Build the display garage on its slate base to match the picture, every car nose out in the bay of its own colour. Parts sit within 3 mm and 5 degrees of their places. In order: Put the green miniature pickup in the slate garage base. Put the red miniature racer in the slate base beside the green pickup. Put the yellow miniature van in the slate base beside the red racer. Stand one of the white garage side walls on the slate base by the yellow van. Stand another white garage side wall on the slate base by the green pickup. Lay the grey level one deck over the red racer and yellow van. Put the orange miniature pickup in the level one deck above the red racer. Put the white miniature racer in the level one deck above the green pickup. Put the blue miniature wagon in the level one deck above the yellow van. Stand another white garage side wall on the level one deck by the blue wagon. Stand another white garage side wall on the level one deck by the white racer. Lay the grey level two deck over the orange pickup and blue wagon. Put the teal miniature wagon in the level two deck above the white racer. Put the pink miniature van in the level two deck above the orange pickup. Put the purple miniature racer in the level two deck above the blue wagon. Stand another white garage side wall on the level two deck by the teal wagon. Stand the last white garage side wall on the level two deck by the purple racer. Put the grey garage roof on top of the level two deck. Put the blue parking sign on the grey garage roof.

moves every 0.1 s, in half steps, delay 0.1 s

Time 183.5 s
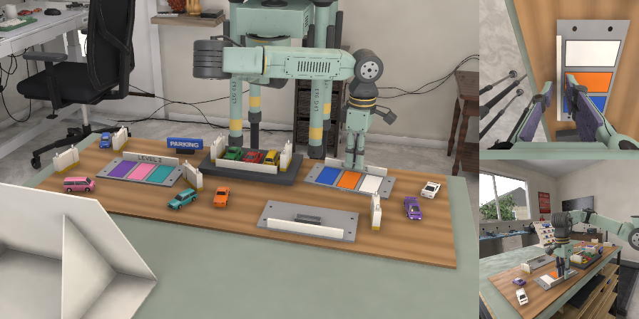C526 R576650550500600500457500410022e486586558

R500510500
R500502500
hold
hold
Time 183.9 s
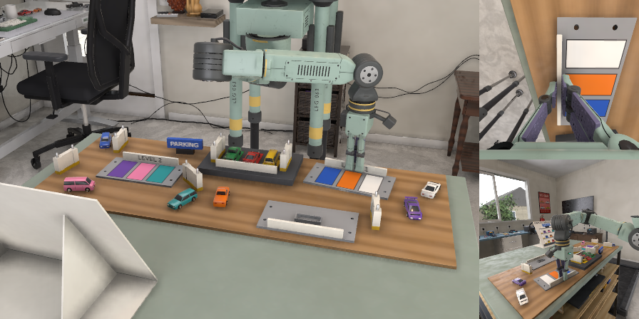C526 R576652550500600500457500410006e486587557

R500480500
R500456500
R497428499500504500500
R494416501500508500500
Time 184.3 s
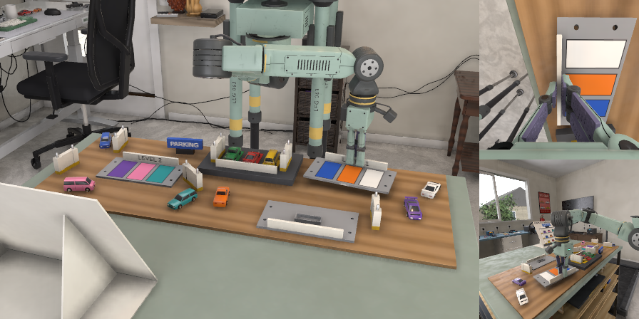C526 R576646550500600500457500410006e486585558

R484414498498520501500e489474516
R471428498498536501500e479496512
R455454496500556500500e463500521
R441478495500570500500
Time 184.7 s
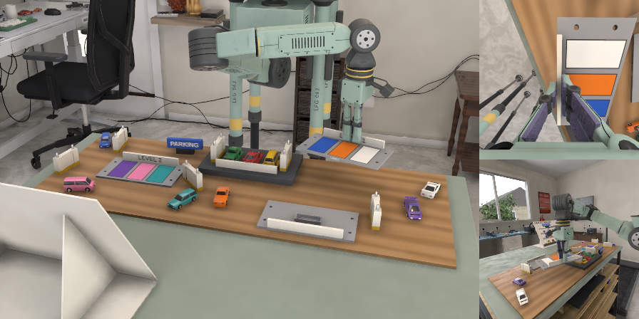C526 R570629550500600500435500424006e481580563

R433492497501580502500e443488545
R429496498501586502500e443504540
R426500496500590500500e440504546
R428502495500588500500
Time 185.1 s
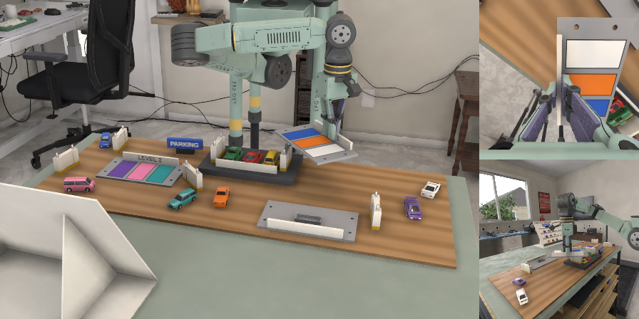C526 R556629549501600500404501473006e469580572

R426500496501592502500e448486560
R429500497501590502500e452506550
R426502496501590502500e454504553
R426502496501588502500e458488562
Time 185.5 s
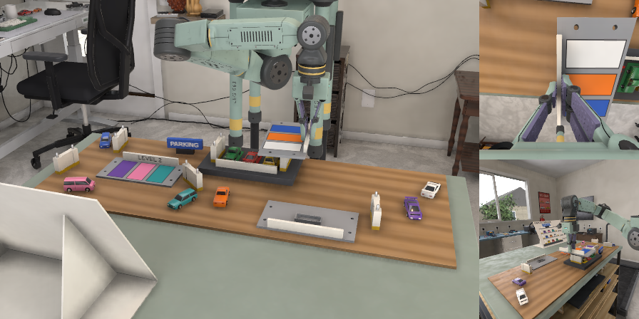C526 R540629548501600500408501538006e458579584

R427502497501588502500e460502557
R429500497499588503500e462512552
R428502495500588500500
R428502495501590502500
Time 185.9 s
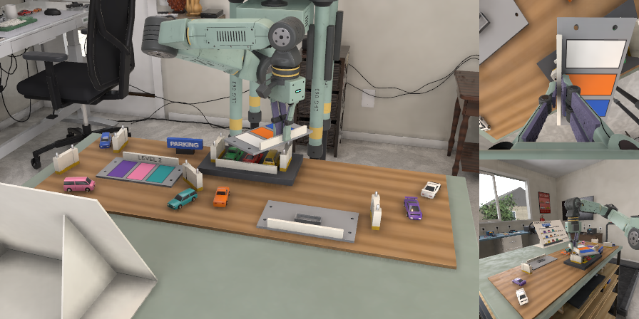C526 R525629547501600500449500586006e449580596

R429500497501588502500e476498554
R430500496501584502500e475514546
R437502497500574500500e480508544
R449502498501562502500
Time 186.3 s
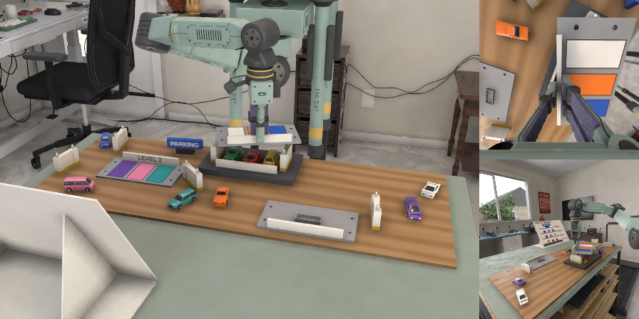C526 R511630546501600500506500600006e445580607

R466498497501544502500
R478498499501528502500
R489500500500512500500
R496500502500504500500
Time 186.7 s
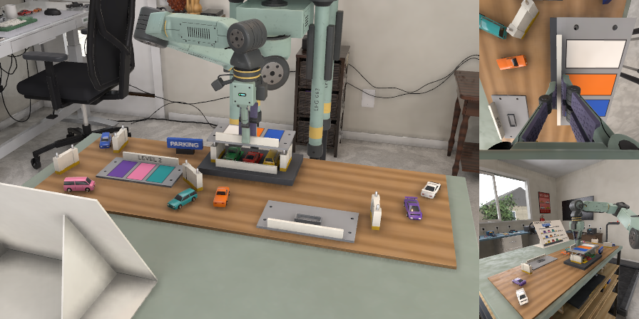C526 R506630546500600500529500596006e444578612

hold
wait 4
R502502499
R501506497
R501510497
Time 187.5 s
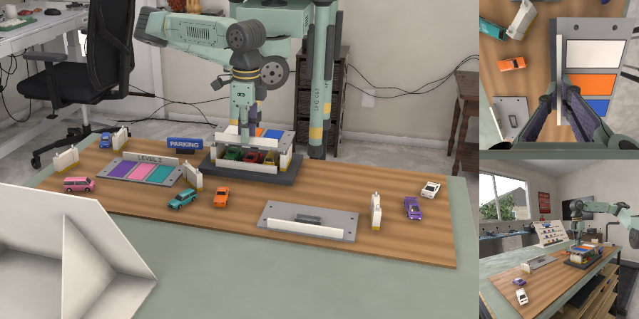C526 R506630546500600500529500596006e444578612

R500514500
R500514500
R500514500
R500512500
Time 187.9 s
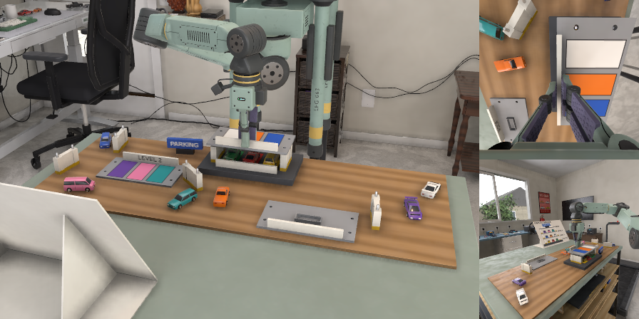C526 R506633546500600500529500596006e444579612

R501510502
R500506500
R500504500
hold
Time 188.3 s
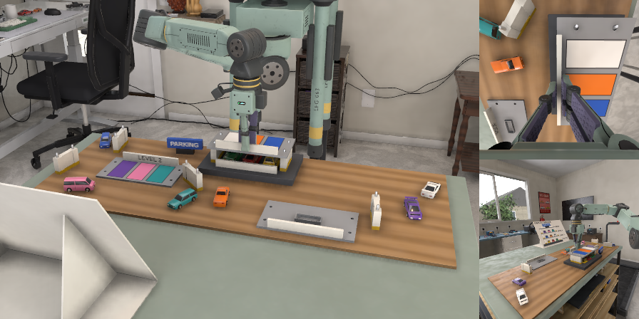C526 R506635546500600500529500596006e444579611

R500502500
hold
hold
R500500500500500500500
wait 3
R500500500500500500510
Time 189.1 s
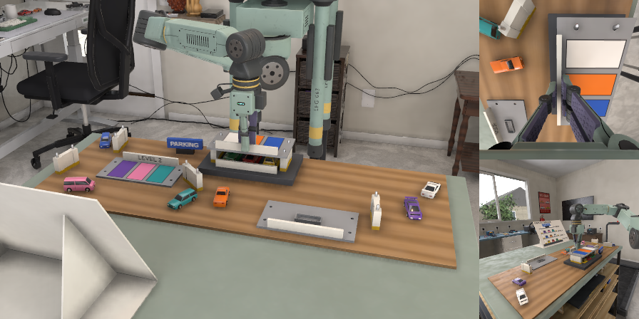C526 R506635546501600500529500596006e443580612

R500500500500500500509
hold
hold
hold
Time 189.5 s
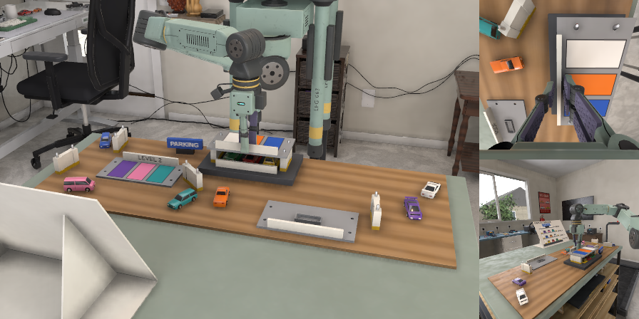C526 R506635546501600500529500596015e443580612

hold
hold
hold
R500498500
R500496500
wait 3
R500488500
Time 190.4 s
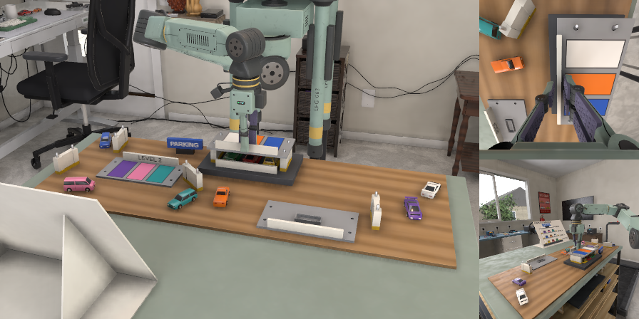C526 R506635546501600500529500596015e443580612

R500472500501500502532
R500462500
R499462498500496500500
R497474493500486500500
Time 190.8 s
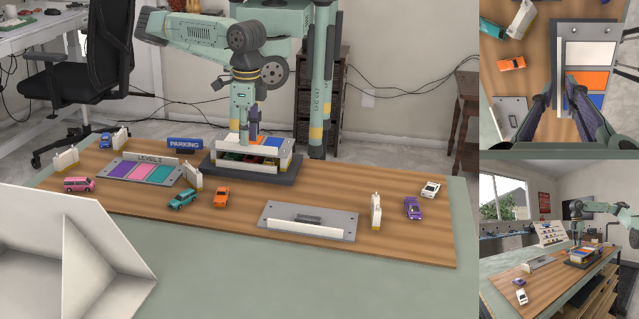C526 R506628546500600500528500596030e445577612

R492488486500474500500
R487498475500458500500
R483502466500442500500
R480506459500430500500e495544463
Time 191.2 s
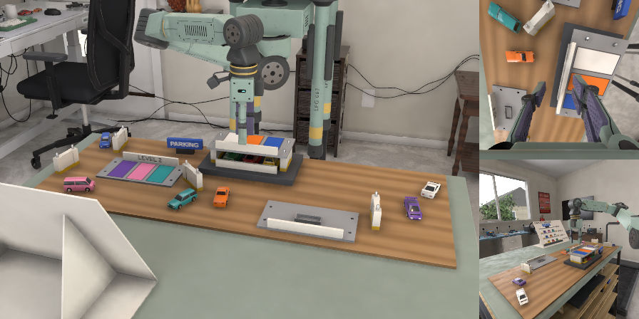C526 R504627542500600500506500600047e444578610

R476510456500424500500e495548463
R476516456500420500500
R476522456498420501500e504514479
R476530456498420501500e505508482
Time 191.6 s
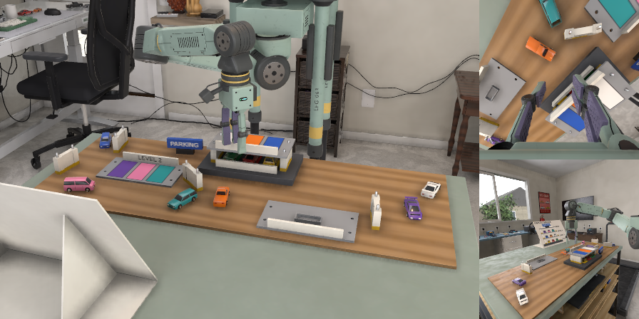C526 R498630532501600501447500585047e444588602

R476532456498420501500e503524477
R477536453500420500500e504518479
R476538456500422500500e505508482
R479532461498430501500
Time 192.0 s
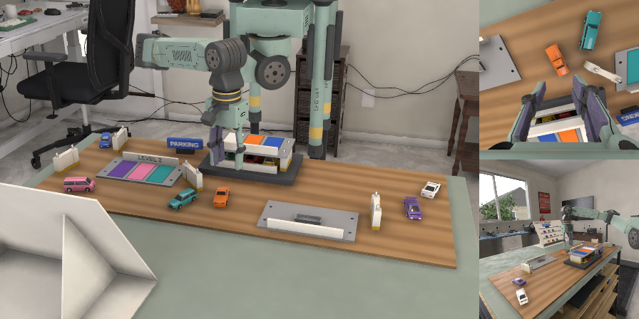C526 R494636524500600501413500549047e444591598

R482528469498444501500
R488520479498460501500
R494512485498476501500
R498504495498490501500
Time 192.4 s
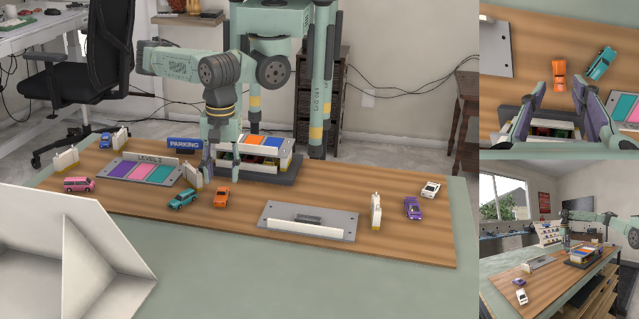C526 R491641518500600500401500513047e445595594

hold
R500500500500500500500
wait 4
R500502500
hold
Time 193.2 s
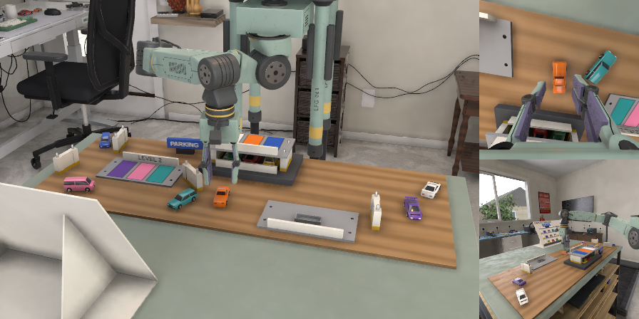C526 R491642518500600500401500511047e445595594

hold
hold
R500512500
R498524501
R499536503
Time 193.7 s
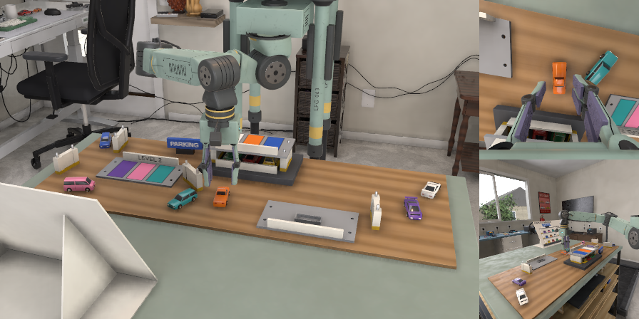C526 R491643518500600500401500512047e445595594

R499540503
R500538500
R500532500500500500476
R500520500
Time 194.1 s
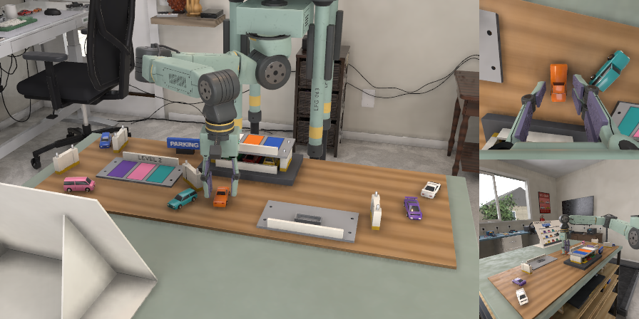C526 R491652518500600500401500512046e444599595

R500510500
hold
hold
hold
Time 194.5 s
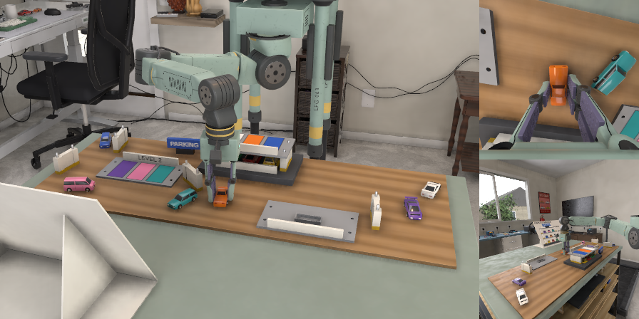C526 R491653518500600500401500512029e444600595

R500480500
R501456502
R505428511500502500490
R511412526
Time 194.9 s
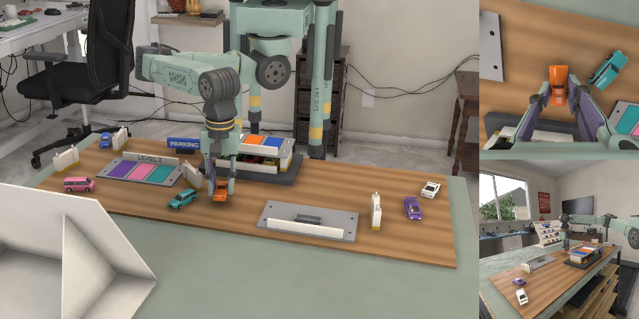C526 R491647518500600500401500512029e444598595

R521408548500506500500
R532416567500508500500
R540438585502510499500
R545460596502512499500e490478546
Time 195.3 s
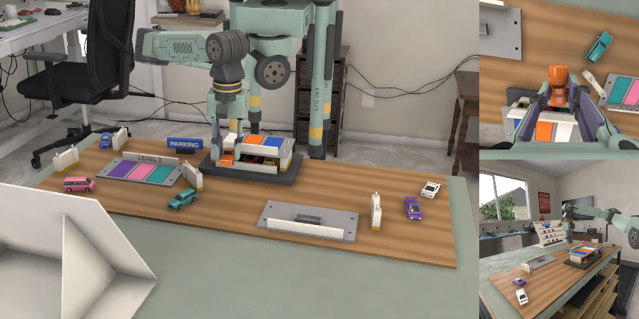C526 R497628531500600499401500517029e444586602

R547482606502514499500
R547494606502514499500
R540502591504512498500
R535506574504510498500
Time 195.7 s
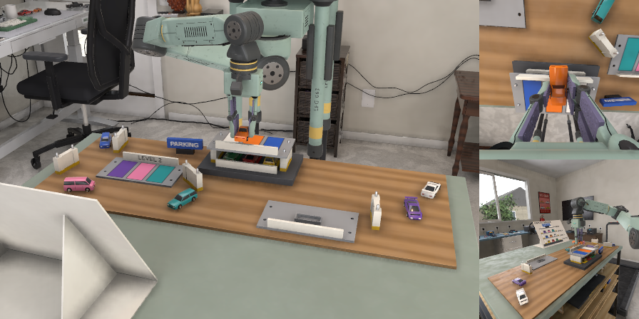C526 R505626550499600499403499525029e442584611

R525516552
R515522533502504499500
R507518516
hold
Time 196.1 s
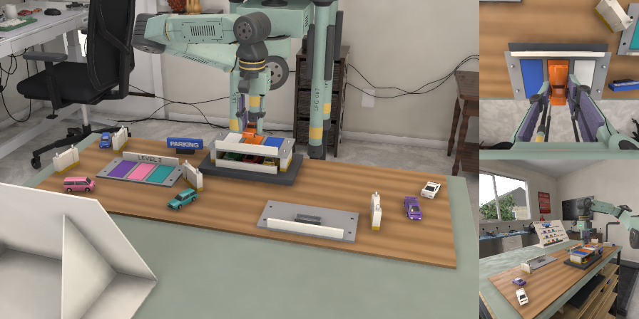C526 R509629560499600500404499529029e441583616

hold
hold
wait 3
R500510500
R500518500500498500500
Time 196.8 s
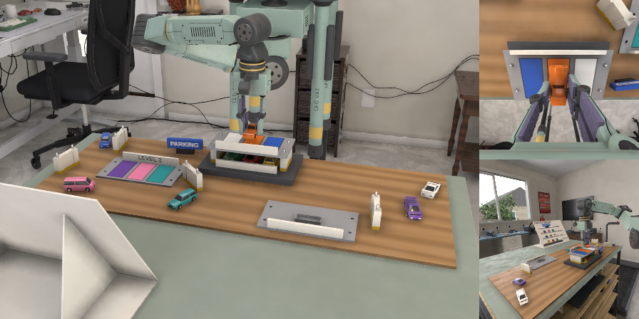C526 R510630560500600500404500529029e441584616

R500524500
R499524498
R499520498
R500510500
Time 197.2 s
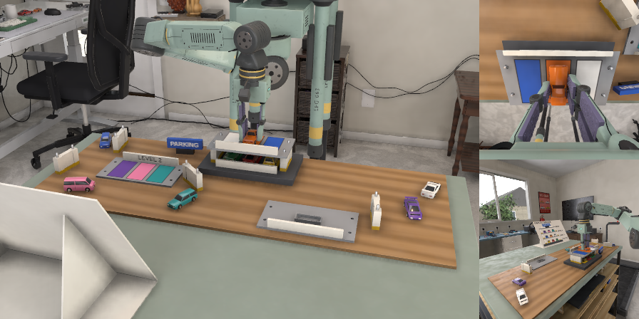C526 R509634560500600501404499528029e440585616

R500502500
R500502500500500500510
hold
hold
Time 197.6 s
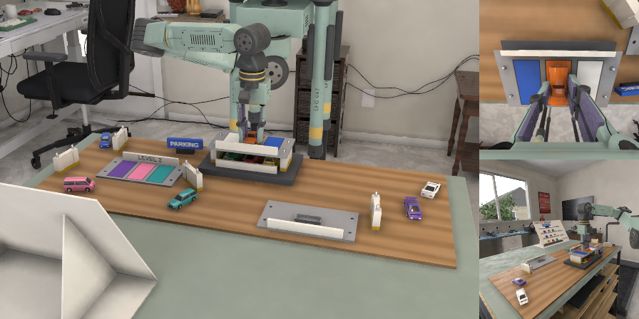C526 R509635560500600501404500528033e440586616

hold
hold
hold
R500484500
R500468500500500500509
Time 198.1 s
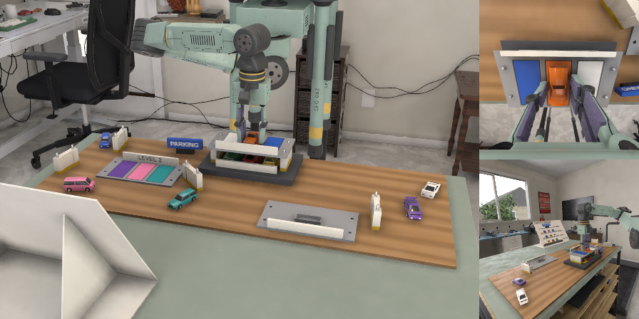C526 R509634560500600501404500528039e440585616

R502458499
R504460500
R517470495
R536482488500502500500
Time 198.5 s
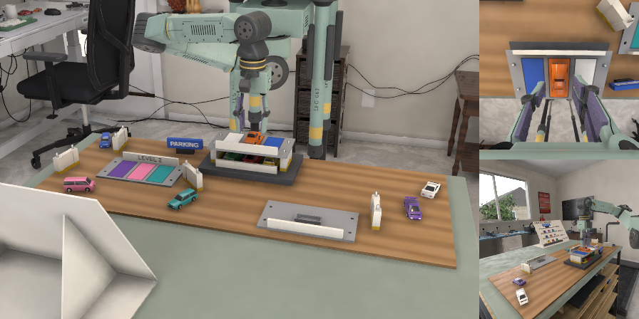C526 R511627559500600500404500528048e442581615

R565494478500506500500e528474440
R587502470500508500500e540474417
R608510463500508500500e554490384
R624514458499510498500e567508365
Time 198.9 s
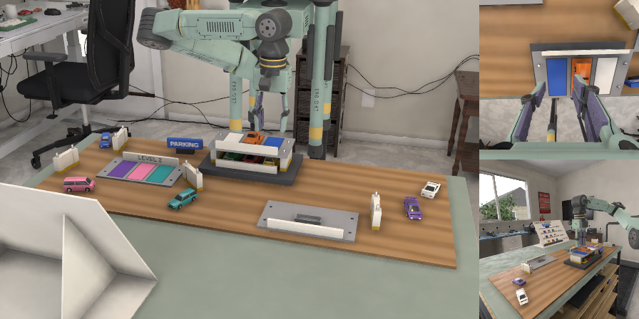C526 R528626554499600501406499533048e450577598

R628518459499510498500e579514367
R632520457497512499500e593508378
R634522456497512499500e604518384
R632526457499510498500e609518400
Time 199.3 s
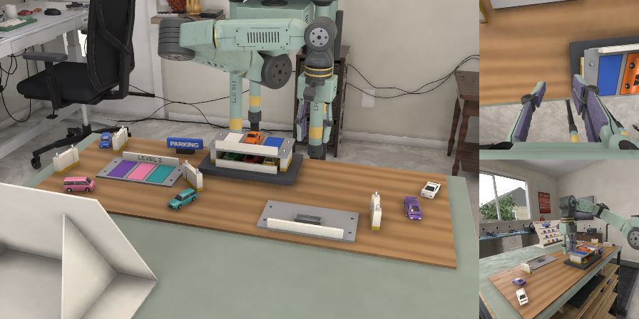C526 R551630546499600500408499540048e463578578

R629526456499510498500e614508417
R629526456497512499500e617500433
R630526458497512499500e621504442
R631526455497510499500e622510450
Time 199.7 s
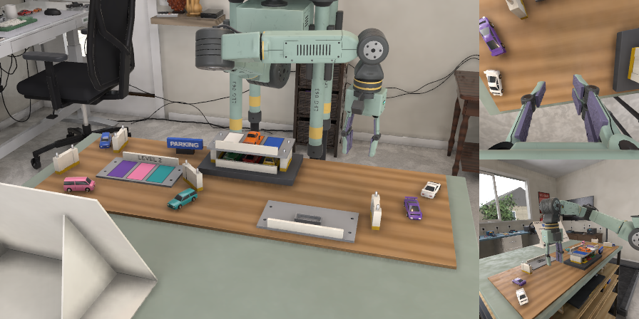C526 R578635537499600501411499547048e487580559

R629524456499510498500
R629522456499510498500
R610518462497510497500
R593516468497508497500
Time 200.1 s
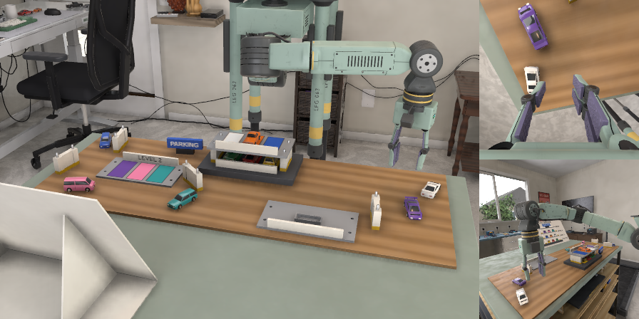C526 R604640529499600502415498553048e514582551

R564512476497506499500
R539508485
R518502492
hold
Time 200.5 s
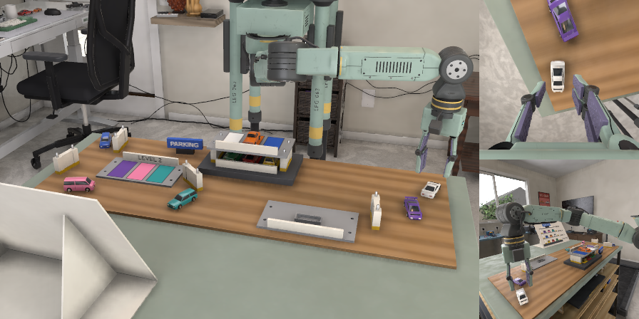C526 R617642525499600501417499556048e530585549

hold
hold
hold
R499512498
R500526500
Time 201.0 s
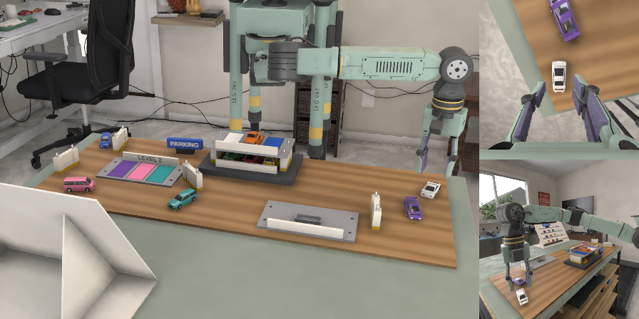C526 R617642525500600500417500556048e530585549

R500538500
R500542500
R500538500
R500532500500500500475
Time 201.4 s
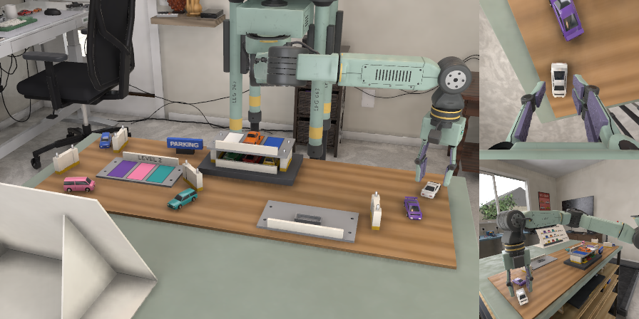C526 R617649524500600500417500556048e530589548

R500522500
hold
R500502500
hold
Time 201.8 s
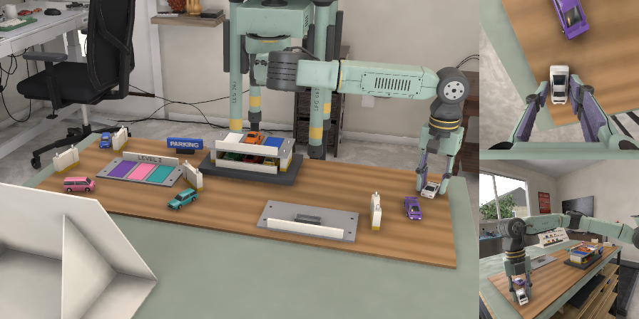C526 R617653524500600500417500556030e530590548

hold
R498484501
R493466503
R477454508499500498490
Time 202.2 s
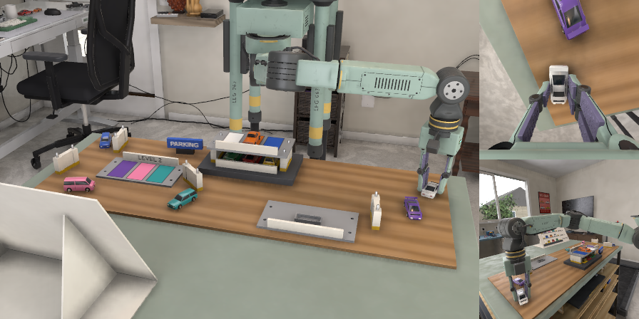C526 R617652524500600500417499556030e529590548

R455456513500498500500
R427458523500494500500
R404460531503492501500
R385462537503492501500e385480522
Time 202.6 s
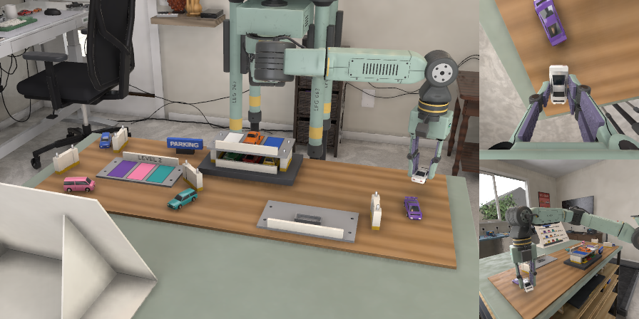C526 R605642528500600499415501553029e514582551

R374464541503492501500e375484533
R368466543501490502500e373486543
R368466543501490502500
R366468544503490501500
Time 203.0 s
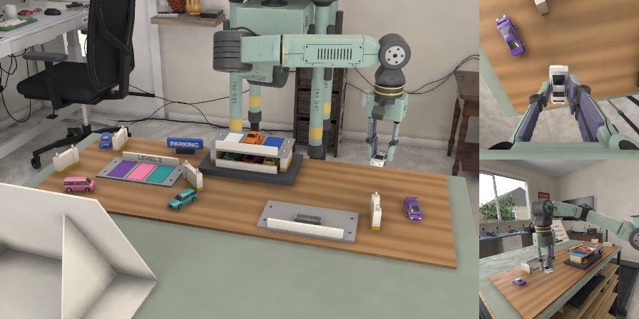C526 R580635536501600499412501548029e488579559

R368472543503490501500
R368472543503490501500e390512577
R368474543503490503500e394520582
R370478542503492503500e403528587
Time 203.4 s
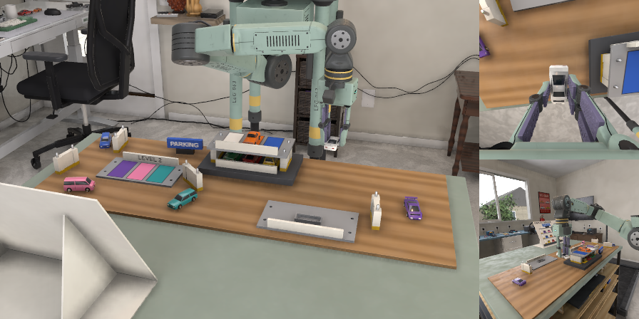C526 R556629544501600499409501543029e469580571

R370482542503492501500e407534596
R370486542501490502500e413526610
R370488542501490502500e425510627
R371494544501490502500e438496646
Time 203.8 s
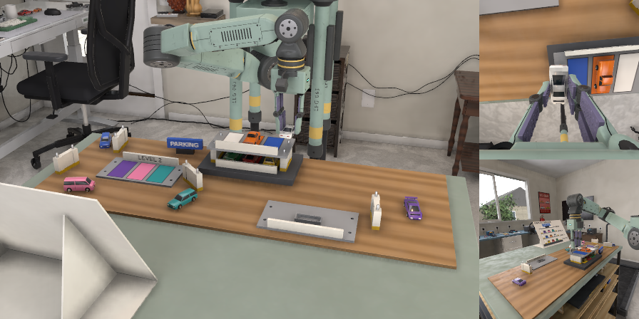C526 R526625554501600499407501536029e446586598

R376500542503492501500e454490649
R394508536503492501500e471494628
R415516526e480510594
R444522516501496502500e487518556
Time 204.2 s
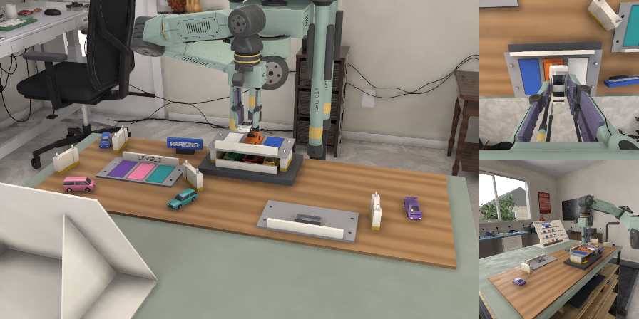C526 R505625561501600500405501531029e439585620

R471524508e494506536
R488516503e499496518
R496506502e501494508
hold
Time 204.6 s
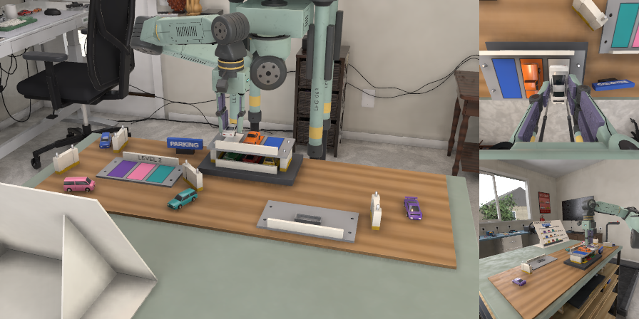C526 R497629564500600500404500529029e438587629

hold
hold
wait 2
R499510498500498500500
R499518498
